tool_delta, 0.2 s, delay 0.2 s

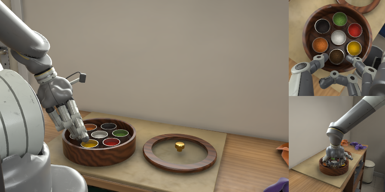R -200 414 870, 40 91 6, 23 -3 -97, 53, tips 0 -38 176, 30 126 155, 0 38 178, -30 -25 119. Base. Camera 498, 1 33 95, 100 -3 0

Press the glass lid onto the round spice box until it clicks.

R573519491506502488499t500500500i500500500m500500501 B500500500
